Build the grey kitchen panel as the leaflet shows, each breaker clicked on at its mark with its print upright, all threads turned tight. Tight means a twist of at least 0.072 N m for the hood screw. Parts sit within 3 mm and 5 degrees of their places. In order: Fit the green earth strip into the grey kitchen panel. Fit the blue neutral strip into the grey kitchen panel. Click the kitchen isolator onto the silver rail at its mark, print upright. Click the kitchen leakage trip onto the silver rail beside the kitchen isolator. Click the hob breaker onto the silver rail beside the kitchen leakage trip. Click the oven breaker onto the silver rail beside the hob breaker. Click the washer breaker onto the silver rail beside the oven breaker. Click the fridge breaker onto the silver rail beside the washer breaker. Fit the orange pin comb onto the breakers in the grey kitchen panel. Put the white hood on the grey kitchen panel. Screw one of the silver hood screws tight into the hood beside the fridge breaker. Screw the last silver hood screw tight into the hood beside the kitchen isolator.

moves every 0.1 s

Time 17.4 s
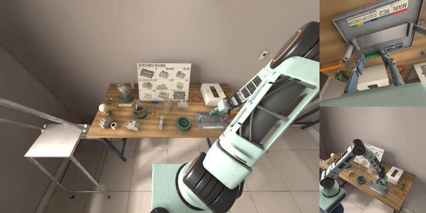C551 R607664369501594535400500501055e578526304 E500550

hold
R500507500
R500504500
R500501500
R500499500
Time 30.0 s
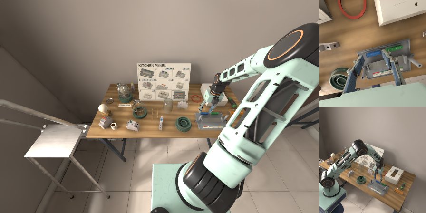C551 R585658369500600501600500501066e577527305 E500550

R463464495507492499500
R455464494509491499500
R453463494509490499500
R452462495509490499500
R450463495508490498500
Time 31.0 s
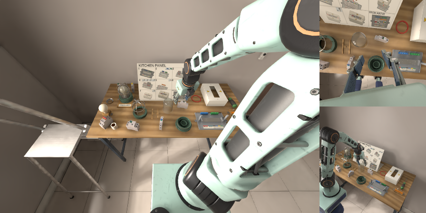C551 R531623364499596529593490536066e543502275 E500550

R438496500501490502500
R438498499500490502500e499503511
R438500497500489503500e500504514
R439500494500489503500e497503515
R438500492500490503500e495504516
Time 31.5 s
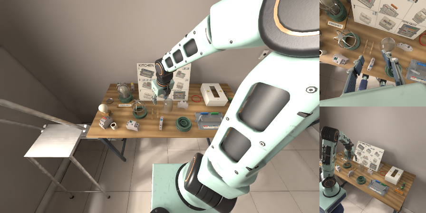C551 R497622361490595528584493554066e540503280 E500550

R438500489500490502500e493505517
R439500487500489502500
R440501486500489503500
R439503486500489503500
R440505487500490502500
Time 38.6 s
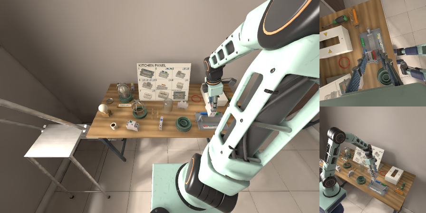C551 R581627355533595500500500400044e546506286 E500550

R499515501
R499505501
R499500500
hold
R499501500
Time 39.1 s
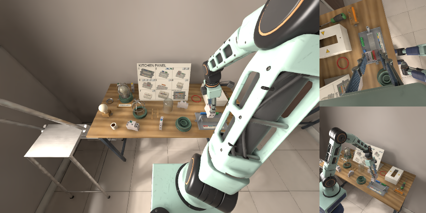C551 R581629356533595500501500400044e547507288 E500550

R499512499
R499524499
R499528500
R499526500
R499523500
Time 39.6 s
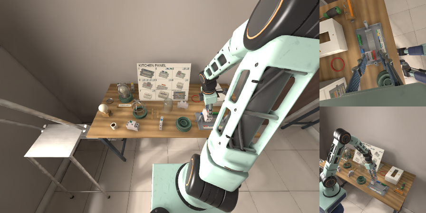C551 R581642355533595500501500400044e549510295 E500550

R498520500
R498517500
R499514500
R500513500
R500512500
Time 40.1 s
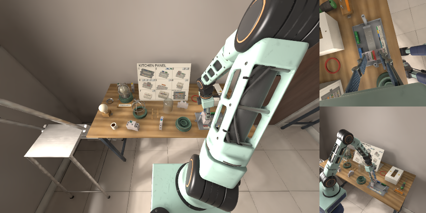C551 R580649356533595500501499400044e550514302 E500550

R500513500
R500516500
R499519499
R498522499
R497524499
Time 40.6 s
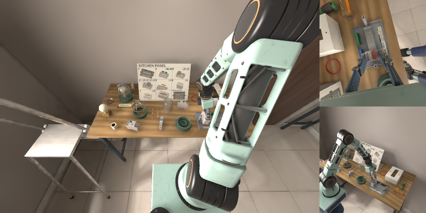C551 R581650357534594500501500400045e549515305 E500550

R496526500
hold
R500502503500500500500
hold
hold
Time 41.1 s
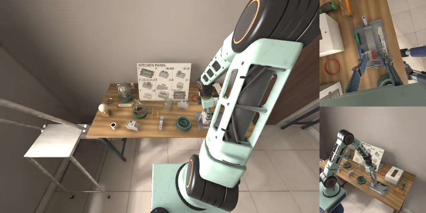C551 R582650356535594499501499400044e549514303 E500550

R500502502
hold
hold
R500501502
R500500501
R500499501
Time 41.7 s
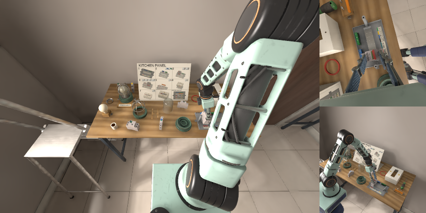C551 R581650356534594499501499400044e549514303 E500550

R500497501
R500494501
R500492501
R500493500500500500500
R500496499
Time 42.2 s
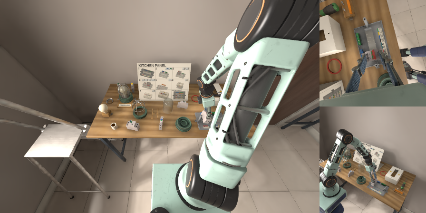C551 R581647356534594500501500400044e549513301 E500550

R500498499
hold
hold
R498500500500500495500
R496501500500500491500
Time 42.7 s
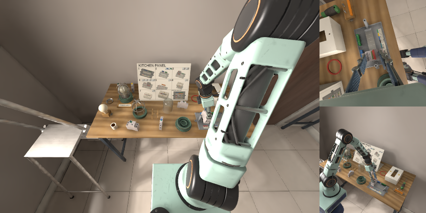C551 R581647356539592500501499400044e547513302 E500550

R496504500500500492500
R498508500501500495500
R499511499
R499512499
R499510500
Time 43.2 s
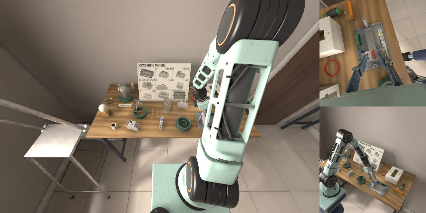C551 R580652355545589500501500400044e543516307 E500550

R500508501
R500510501
R500513501
R500516501500500501500
R499518501
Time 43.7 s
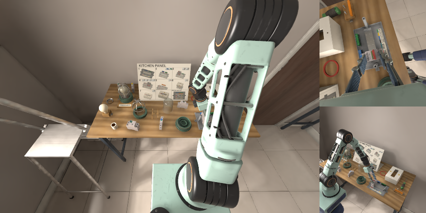C551 R581653356545589500501500400044e543517309 E500550

R499519501
R499518501
R499513501
R499508501
R499502501
R499498501
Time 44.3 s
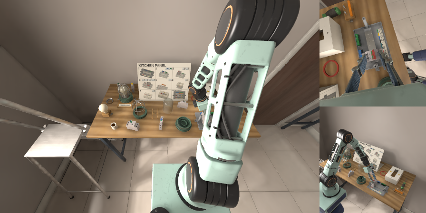C551 R580652355545589500500500400044e542516308 E500550

R499497501
hold
hold
R499498501
R500500500500500501512
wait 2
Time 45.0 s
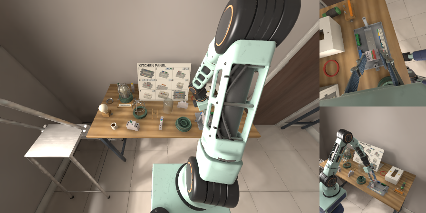C551 R580652355545589500501500400055e542516307 E500550

hold
hold
hold
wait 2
R500488500
R498474499501499501500
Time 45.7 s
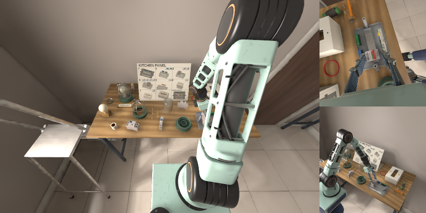C551 R580651355544590500501500400056e542515305 E500550

R484467497502495506500
R467468495504490512500
R454471493506486516500
R447474493507483517503
R443478498507482516500
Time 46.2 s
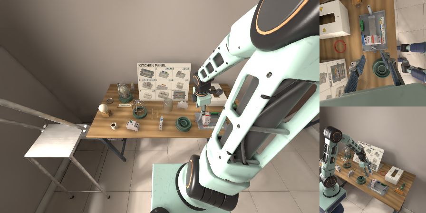C551 R562634353523596515519511403059e541504280 E500550

R440482503507481514500
R441488510506482510500
R441492516504482507500
R440496521502483505500
R440499520501483503503
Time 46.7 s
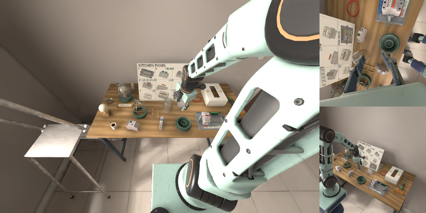C551 R530627358500596528547525415059e537502273 E500550

R440501511501483501500
R440501499501482500500e497501510
R444500483500482500500
R449500471499482500500
R451501464500483500500
